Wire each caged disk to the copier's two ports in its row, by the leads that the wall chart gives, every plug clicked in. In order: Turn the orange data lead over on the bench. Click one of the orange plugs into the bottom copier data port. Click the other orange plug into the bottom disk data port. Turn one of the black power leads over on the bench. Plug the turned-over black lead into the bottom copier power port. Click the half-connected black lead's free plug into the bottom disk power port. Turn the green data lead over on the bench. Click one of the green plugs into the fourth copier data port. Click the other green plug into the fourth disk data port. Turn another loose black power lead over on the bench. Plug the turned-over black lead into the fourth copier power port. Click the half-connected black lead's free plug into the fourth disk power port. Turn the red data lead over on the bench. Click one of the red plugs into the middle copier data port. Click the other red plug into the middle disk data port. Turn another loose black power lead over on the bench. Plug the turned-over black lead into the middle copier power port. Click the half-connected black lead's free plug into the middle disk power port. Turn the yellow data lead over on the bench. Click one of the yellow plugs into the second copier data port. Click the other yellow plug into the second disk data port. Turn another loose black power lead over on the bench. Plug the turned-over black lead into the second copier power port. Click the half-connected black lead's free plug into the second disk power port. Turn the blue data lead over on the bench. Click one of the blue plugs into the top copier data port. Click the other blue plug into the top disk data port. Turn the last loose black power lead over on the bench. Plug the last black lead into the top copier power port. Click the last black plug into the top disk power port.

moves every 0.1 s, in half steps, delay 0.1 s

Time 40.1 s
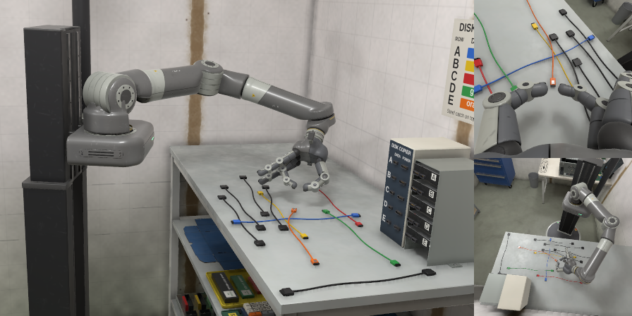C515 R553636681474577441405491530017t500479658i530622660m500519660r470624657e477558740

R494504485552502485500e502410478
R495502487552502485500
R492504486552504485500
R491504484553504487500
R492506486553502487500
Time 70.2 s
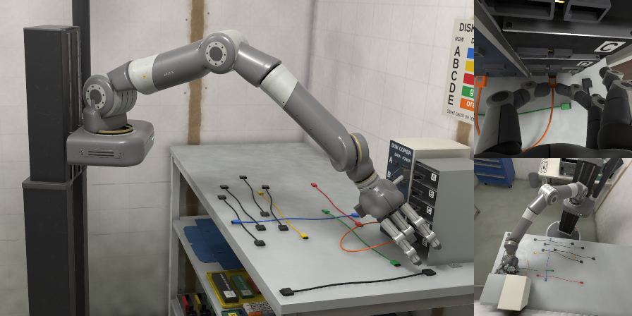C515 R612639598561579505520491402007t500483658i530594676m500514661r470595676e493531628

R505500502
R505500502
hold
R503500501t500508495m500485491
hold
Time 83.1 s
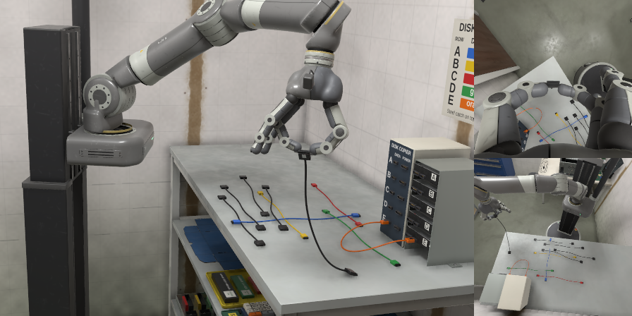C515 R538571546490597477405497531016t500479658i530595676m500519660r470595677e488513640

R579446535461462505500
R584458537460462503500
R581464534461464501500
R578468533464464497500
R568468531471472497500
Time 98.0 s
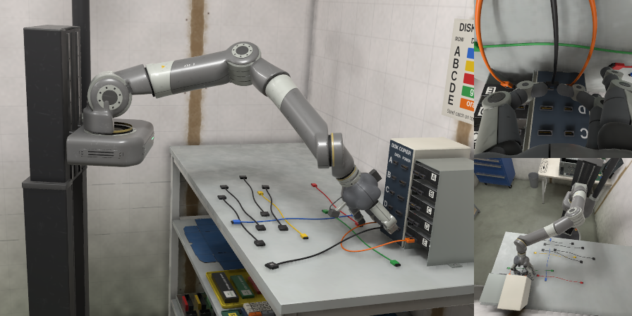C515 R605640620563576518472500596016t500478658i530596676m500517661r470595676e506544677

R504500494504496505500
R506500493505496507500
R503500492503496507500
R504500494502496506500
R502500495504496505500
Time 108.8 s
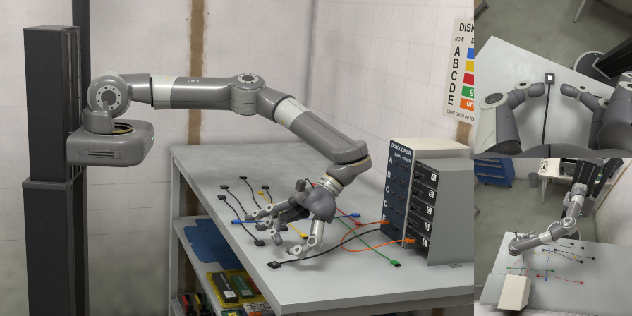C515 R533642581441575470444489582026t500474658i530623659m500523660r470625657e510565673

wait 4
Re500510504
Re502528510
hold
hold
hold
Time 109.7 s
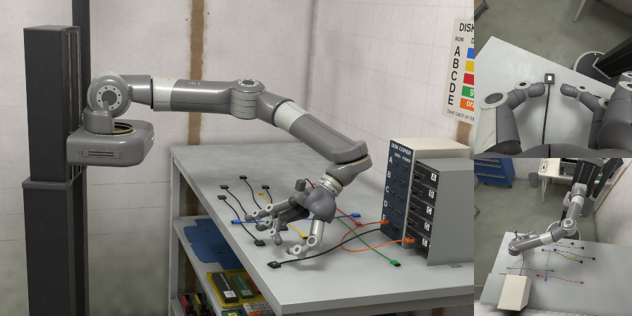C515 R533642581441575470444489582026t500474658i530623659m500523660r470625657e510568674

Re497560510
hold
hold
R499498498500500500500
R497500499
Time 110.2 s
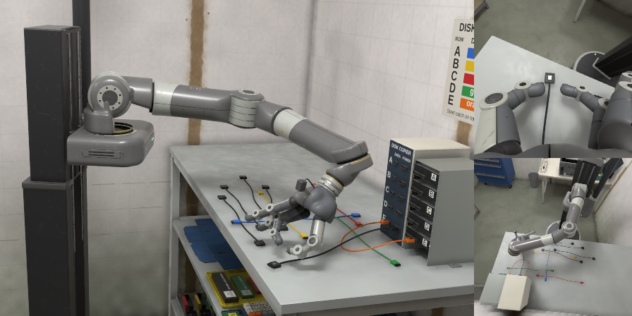C515 R533642581441575470444489582026t500474658i530623659m500523660r470625657e509576676

hold
R500502500
R494506496
R491512493499500503500
R487520490500498504500
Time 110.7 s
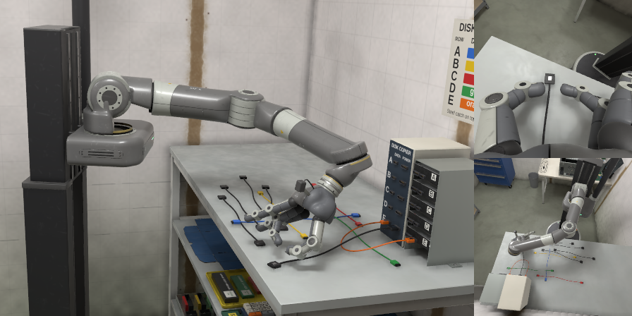C515 R533643581441575470443488582026t500474658i530623659m500523660r470625657e509576676

R487526490500498504500
R491526493
R497522497
R500518500
R500512500
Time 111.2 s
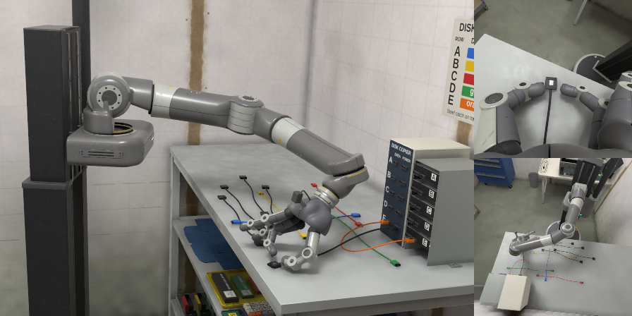C515 R530649579439573469443487581026t500474658i530623659m500523660r470625657e509580674

hold
Rr500498502
hold
Rt500505500i500502498m500495500
hold
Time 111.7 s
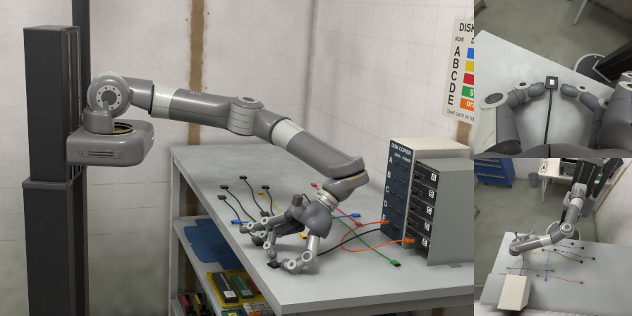C515 R530650579439573470443486581026t500474657i530623659m500523660r470626656e509581673

Rm500495500r500499501
Rt500503501m500495500
Rt500498500m500499499
Rt500501498i500501499m500494496r500496503
Rt500505496i500497502m500489493r500493506
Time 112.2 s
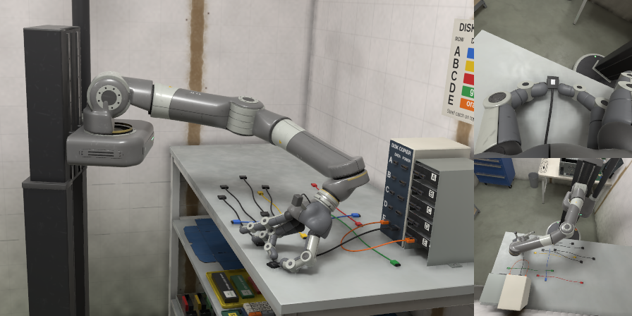C515 R530650579439573470443486581017t500478658i530622660m500518660r470626656e509581673

Rt500508495i500494505m500487493r500493506
Ri500493506r500493506
R500504500t500510496i500494504m500486494r500493506
Ri500495503
Ri500495503r500493506
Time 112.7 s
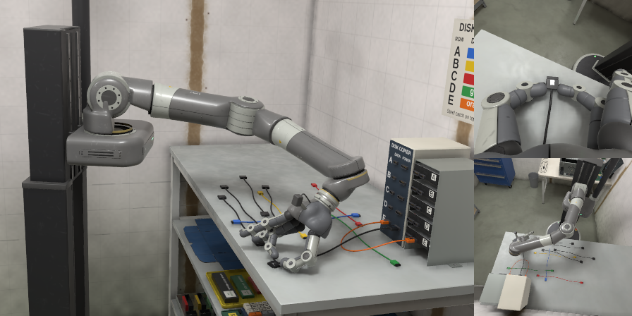C515 R530650579439573470443486581017t500478658i530611668m500517660r470625657e509580673

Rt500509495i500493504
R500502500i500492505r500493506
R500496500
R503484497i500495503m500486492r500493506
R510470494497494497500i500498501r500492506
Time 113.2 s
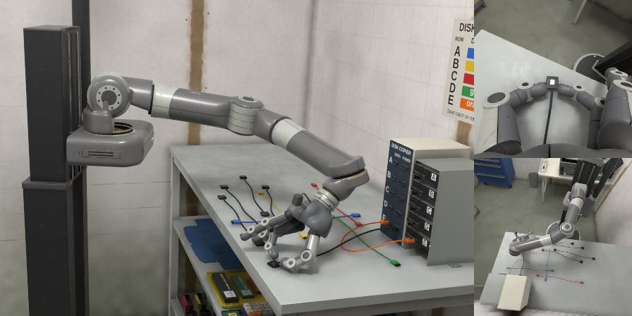C515 R530649579439573470443486581016t500478658i530602674m500518660r470622659e509580673

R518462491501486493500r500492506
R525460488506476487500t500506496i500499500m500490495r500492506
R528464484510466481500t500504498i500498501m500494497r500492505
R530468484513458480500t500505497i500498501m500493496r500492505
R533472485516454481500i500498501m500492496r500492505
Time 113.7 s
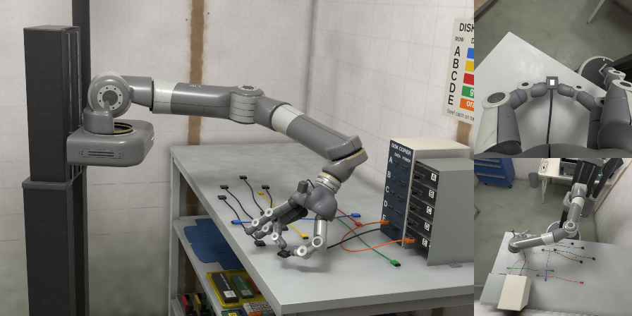C515 R537640575455581463426489566016t500478658i530599675m500517660r470609669e509568680

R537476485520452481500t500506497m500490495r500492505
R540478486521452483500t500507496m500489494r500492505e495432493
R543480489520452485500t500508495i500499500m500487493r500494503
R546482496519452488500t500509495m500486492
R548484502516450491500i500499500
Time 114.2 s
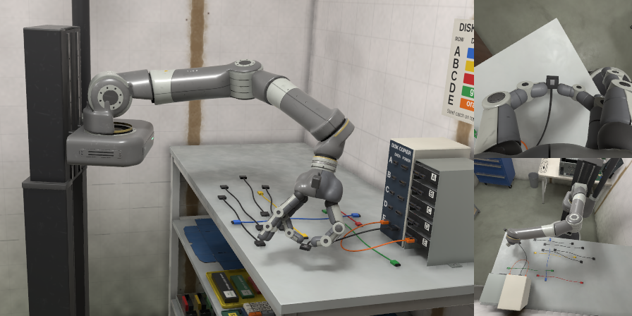C515 R548634572485593466403493524016t500478658i530597676m500517660r470598675e508550677

R552488505510448494500i500498501r500498501
R554490511507448495500r500497501
R554492515503448497500
R553494519501446497500
R552496522501446497500
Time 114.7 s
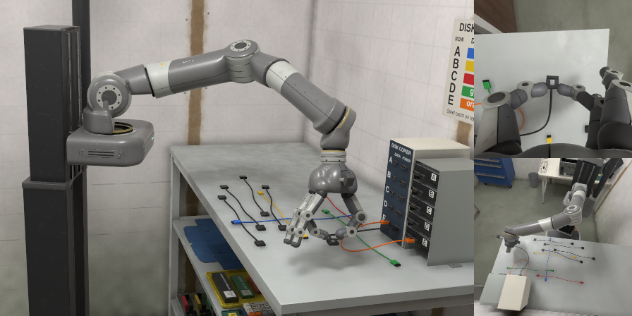C515 R563631575504596471404496473016t500478658i530595677m500517660r470594676e506539673

R551498525502446499500
R550498527502446499500
R548500528501448497500
R546502529500448496500e494484485
R545504531498448494500
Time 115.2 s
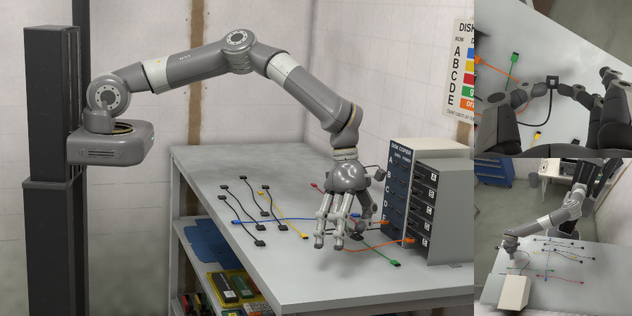C515 R578631582519596478430497429016t500478658i530595677m500517660r470594677e504533668

R543504532496448491500
R538504530495450487500
R535506529494450481500
R532510530495452478500
R530510531497452475500
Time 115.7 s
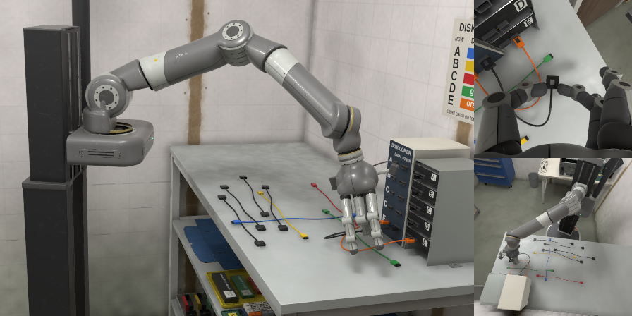C515 R590633591538591488473499404016t500478658i530595677m500517660r470594676e500525661

R525512531498452475500
R524514527500454474500
R525514524505458474500
R526514522506462478500e492518432
R529514518504472483500
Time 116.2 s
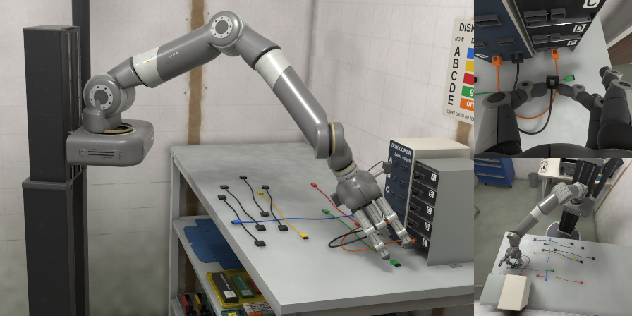C515 R598636599559580509516499401016t500478658i530595677m500517660r470594676e495523642

R531516518504482490500
R532514515
R528512510
R522508511t500508496m500488494
R513504506t500505497i500499500m500492496
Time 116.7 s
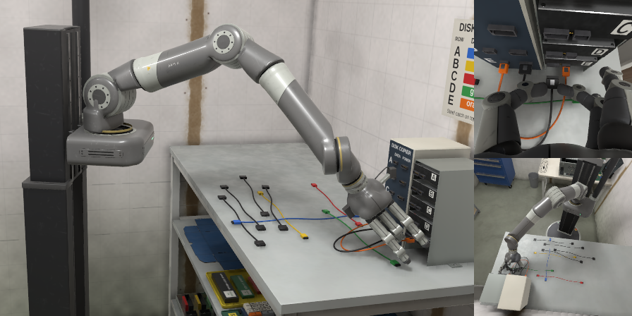C515 R606639603562576517527500404016t500478658i530595677m500517660r470594676e498530640

R506502500t500504498m500494497
Rm500492496
Rt500505498i500501500
hold
hold
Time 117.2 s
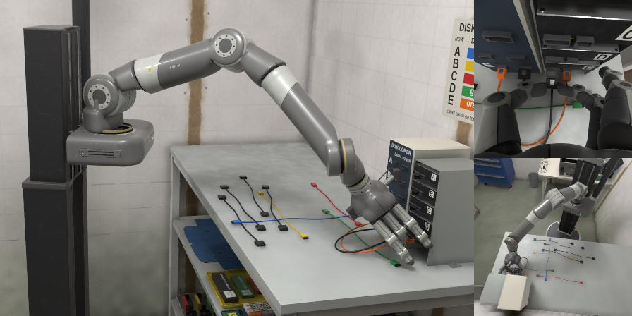C515 R607640604563576517527500404016t500478658i530594677m500517660r470594676e498531640

R493500499
R486500497
R496498500
R510498503
R505500502500498500500
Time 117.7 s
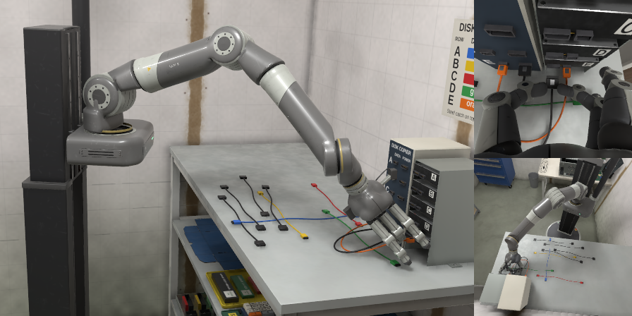C515 R606640603563576517527500404016t500478658i530595677m500517660r470594676e498531640

R493498499
R479490491
R472488490500502500500
R467486487499508503500
R465486484499514507500
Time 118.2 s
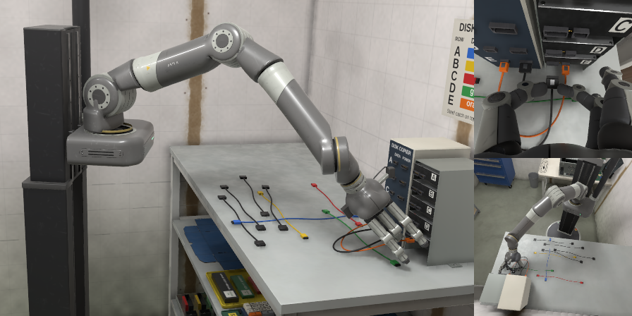C515 R603638602563576517527499404016t500478658i530595677m500517660r470594676e496527639

R468484480497524514500m500491496
R472486479497534520500t500506497m500490495
R474486478499542524500t500507496m500488494
R476486473500548526500t500508496m500487493
R475486471500548526500t500509496m500486493
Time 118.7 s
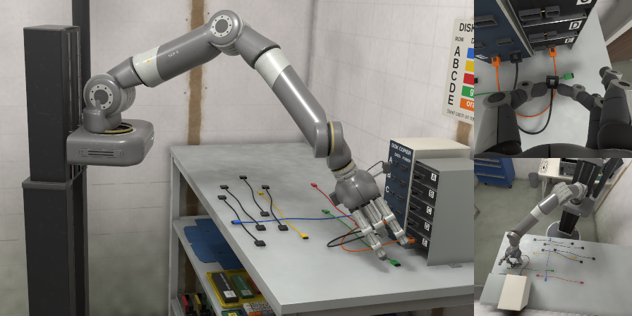C515 R594635596554584501501500400016t500478658i530595677m500517660r470594676e496521650

R473486470502548525500t500510495m500484492
R468490468503550525500
R466492469505550522500
R462494470504552516500
R458494470504552511500e514534524
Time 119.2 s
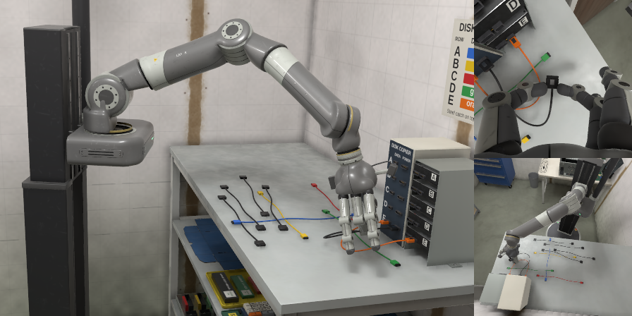C515 R584631586528595483451499413016t500478658i530595677m500517661r470594676e502530666

R455496469503552507500e512532523
R453498469500554504500e509524522
R451500470497554503500
R453500474499554503500
R449502475499554503500
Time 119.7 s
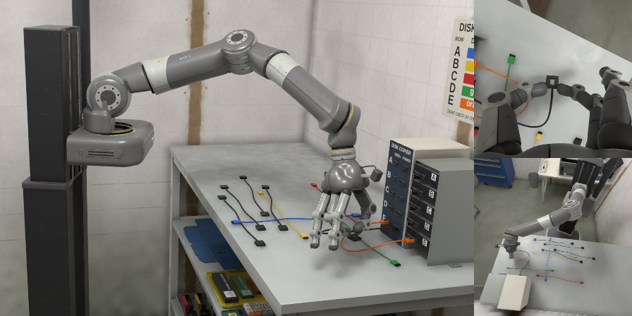C515 R572631579514596475417498445016t500478659i530595677m500517661r470594676e504535671

R447504476499554503500
R447504481498552501500
R446506485496552501500
R446510489495552504500
R449512492491552506500
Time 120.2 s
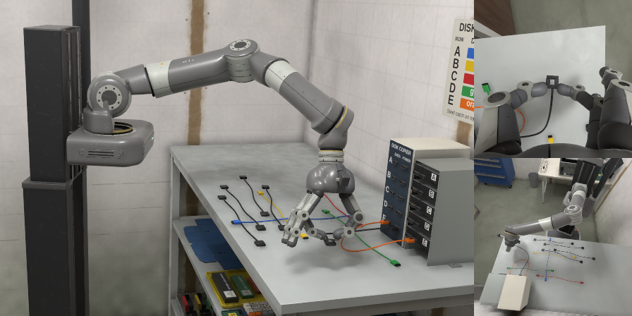C515 R556632572497595470400497499016t500478658i530595677m500517661r470594676e507544675

R452516498486550508500
R454518504481548512500
R456518509478548515500
R460520512479548517500
R463524515480546519500
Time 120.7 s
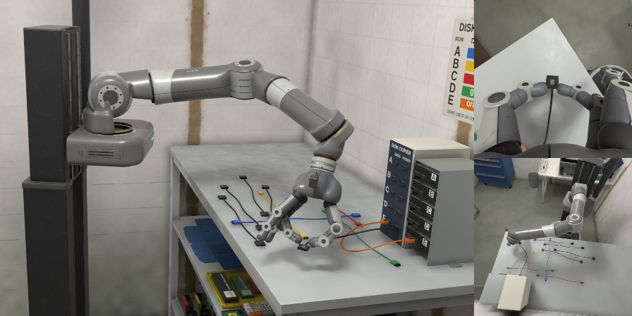C515 R542636573472588462412492546016t500478658i530595677m500517661r470594676e509561681

R466528516480544521500
R467532515485542521500
R469536515489538520500
R475538512493528516500
R480538510497518510500
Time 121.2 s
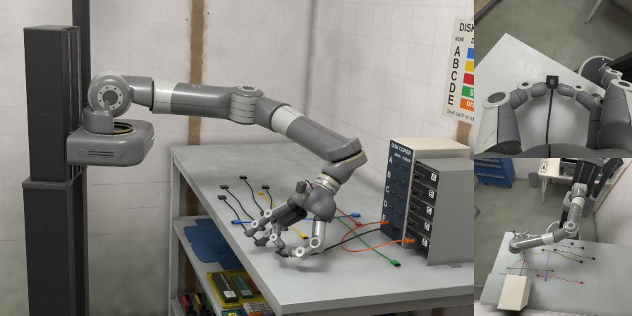C515 R532644577443575466438489578016t500478658i530595677m500517661r470594676e509577675

R487530505500508504500
R493524505t500508496m500488494
Rt500503499m500496498
Rt500499500m500501500
Rt500498500m500502500
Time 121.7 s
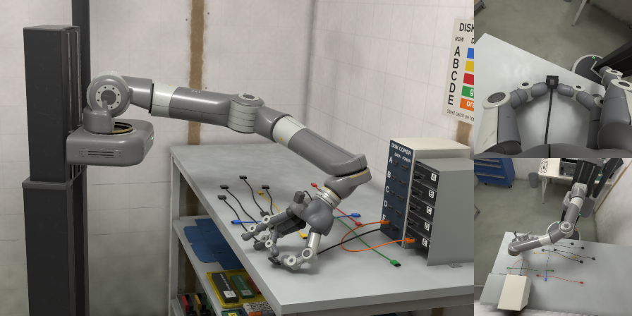C515 R530648578438573471444484581016t500478659i530595677m500517661r470596676e509578671

Rt500496500m500504500
Rt500495500m500505500
Rt500497500i500515492m500505500r500507497
Ri500521488r500517491
Ri500520487m500502499r500529481
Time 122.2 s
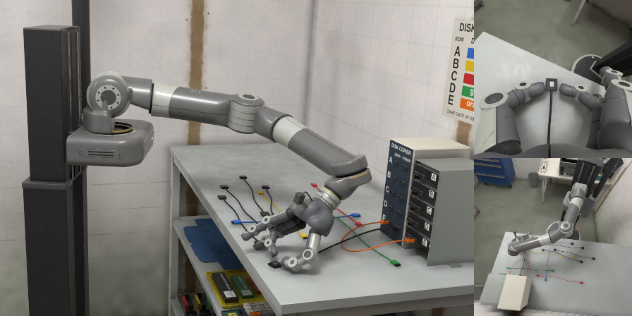C515 R530648578438573472444483581025t500474659i530598675m500522661r470596675e509578671

Rt500500499i500513491r500525482
Ri500510491r500520483
R500492500t500501500i500507494r500505495
R499484498i500504496r500499501
R500474500i500503497
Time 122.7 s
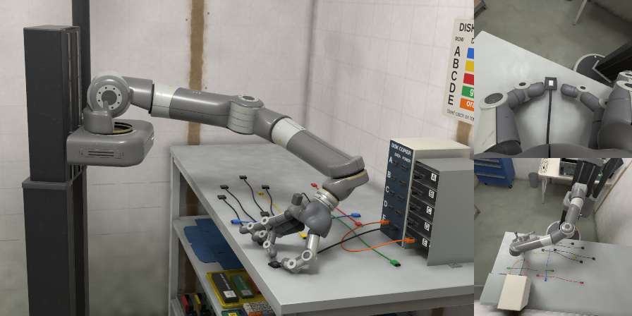C515 R530649579439573469443487581027t500474658i530620661m500524660r470626656e509579674

R500468500
R500470500r500499500e503492501
R500480500i500503497r500499500
Ri500506494r500501499
R500498500i500507494r500503497
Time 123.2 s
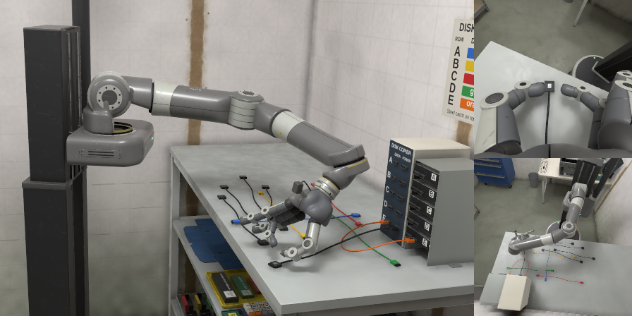C515 R530642579439573469443487581026t500474658i530618663m500524660r470621661e509576675

Rr500503497
Ri500504497r500504496
Ri500503497r500503497
Rr500503497e498520501
Re496536501
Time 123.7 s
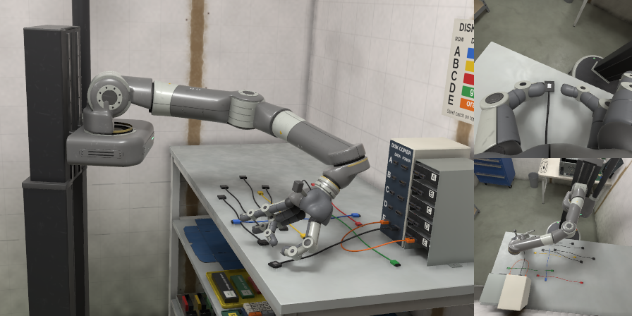C515 R530642579439573469443487581026t500474658i530624658m500524660r470620661e509578675

R500500500r500503497e496540500
Rr500503497e495540498
Rr500503497e495534498
Rr500507494
hold
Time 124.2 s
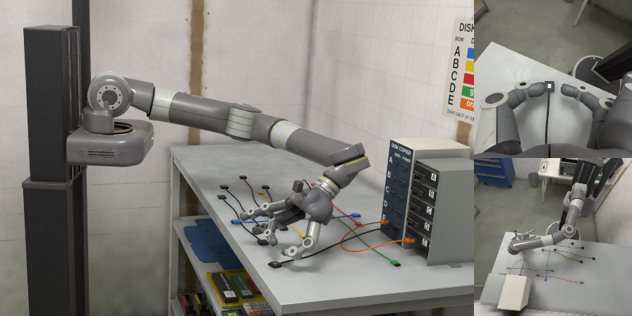C515 R530642579439573469443487581026t500474658i530625657m500524660r470617663e508587676

Rr500508493
Rr500503497
hold
hold
R502508499
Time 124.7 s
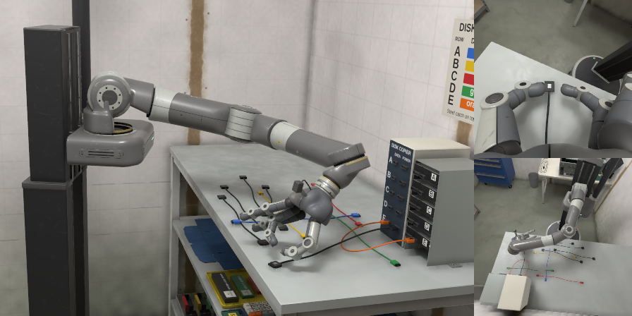C515 R530642579439573469443487581026t500474658i530625657m500524660r470625657e508587675

R503518501500498500500
R503528503500496500500
R501534504498496501500
R501528502
R500520500500498500500
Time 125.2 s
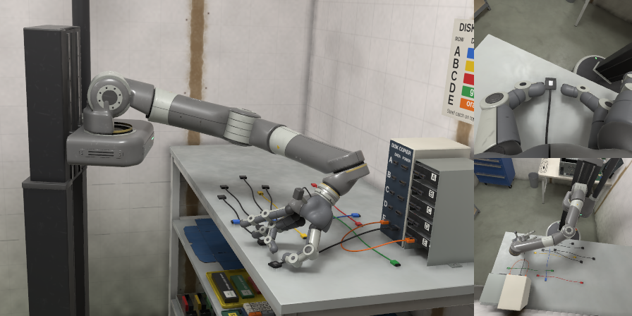C515 R530648579440572467441487580026t500474658i530625657m500524660r470625657e507591676

R500512500
hold
hold
hold
Rt500504500m500495500
hold
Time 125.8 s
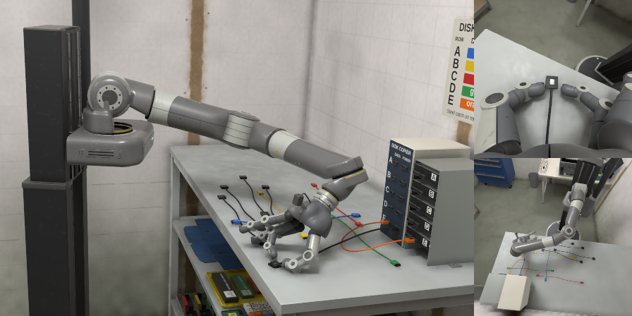C515 R531650579440573466441488580025t500475658i530625657m500523660r470625657e507592676

Rt500504500m500495500
Rt500503500m500495500
Rt500503500m500495500
Rt500499500m500499500
Rt500502498i500496504m500494496r500496504
